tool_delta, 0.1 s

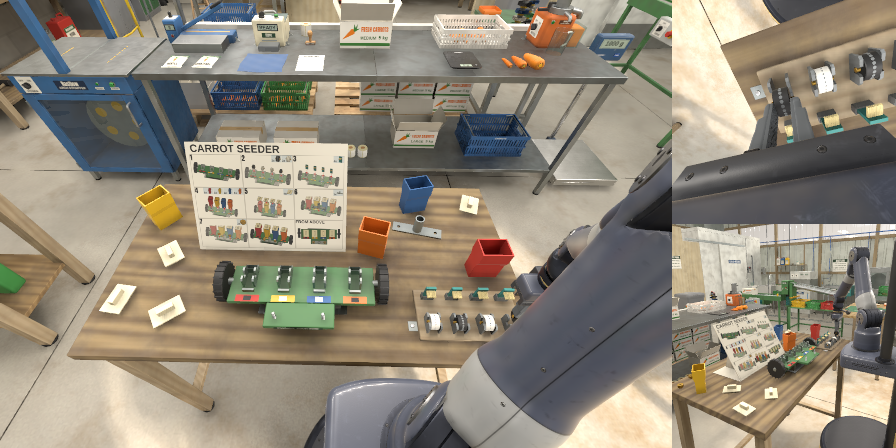R 411 624 282, 0 100 0, -100 0 2, 19. Base. Camera 716, 0 76 65, 100 0 0

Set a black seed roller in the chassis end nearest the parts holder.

R494529469500500500481 B500500500
